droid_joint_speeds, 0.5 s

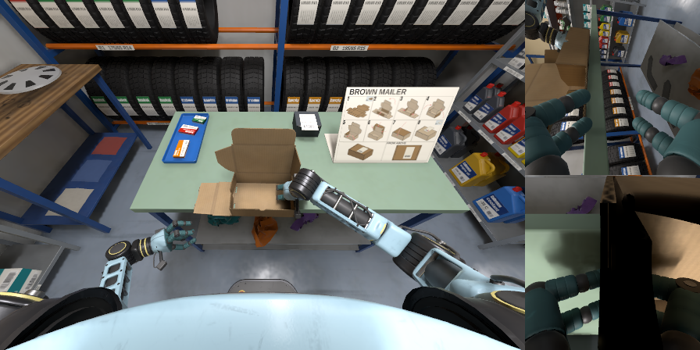R joints 24 31 -54 109 20 -84 -35, 458 -111 883, 38 1 -93, -1 100 1, 3, tips 19 -9 108, 19 10 107, -19 9 108, -19 -10 107. L joints -19 12 26 77 99 -92 -111, 323 253 845, 40 -90 -17, -13 13 -98, 47, tips 18 32 118, 19 -31 118, -19 -31 119, -19 32 119. Torso joints 801. Base. Head 0 55. Camera 123 1 1490, 57 0 -82, 0 -100 0

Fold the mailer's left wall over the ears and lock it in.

[0.00, 0.00, 0.00, 0.00, 0.00, 0.00, 0.00, 1.00, 0.000, 0.000, 0.000, 0.000, 0.000, 0.000, 0.000, 0.000, 0.000, 0.000, 0.000, 0.000, 0.05, -0.01, -0.04, -0.09, -0.02, 0.02, 0.03, 0.54, 0.000, 0.007, 0.001, 0.000, -0.012, 0.000, 0.000, -0.011, 0.000, 0.000, 0.010, -0.002, 0.000, 0.000, 0.000, 0.000, 0.00, 0.00]
